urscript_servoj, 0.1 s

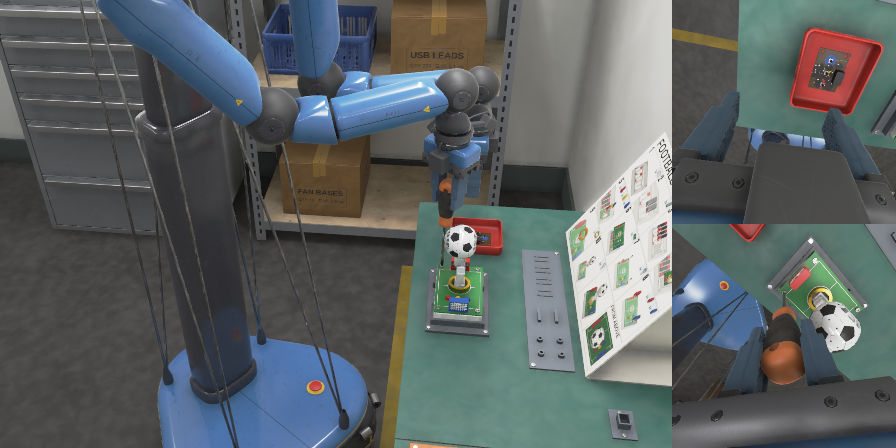R joints -51 33 67 0 -101 141, 420 210 207, -1 0 -100, 100 0 -1, 33. L joints 36 -5 103 0 -98 0, 341 407 116, 0 0 -100, 59 -81 0, 84. Torso joints 832. Base. Camera 1123 -776 1045, -57 56 -60, 72 70 -3
servoj([-0.8935, 0.5757, 1.1688, 0.0061, -1.7543, 2.4672]) # right
rq_move(165) # right
servoj([0.6342, -0.0916, 1.8018, 0.0015, -1.7061, -0.0077]) # left
rq_move(27) # left
set_torso([0.832])
set_base([0.000, 0.000, 0.0000])

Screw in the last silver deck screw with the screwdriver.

servoj([-0.8954, 0.5654, 1.1935, 0.0016, -1.7569, 2.4029]) # right
rq_move(255) # right
servoj([0.6337, -0.0907, 1.8018, 0.0013, -1.7072, -0.0072]) # left
set_base([0.000, 0.000, -0.0003])
